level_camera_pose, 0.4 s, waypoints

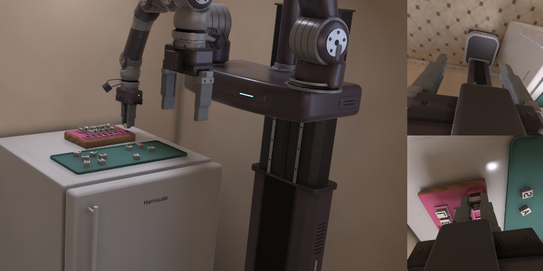R -232 487 1929, 0 100 1, 70 0 -71, 20. L -19 233 1072, 0 100 0, -65 0 76, 94. Base. Camera 554, 2 26 97, 100 -8 0
R442622732500600501570500429020 L495558518500600500435500576094 B500500500

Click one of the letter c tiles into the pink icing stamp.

R442625732500600501570501429000
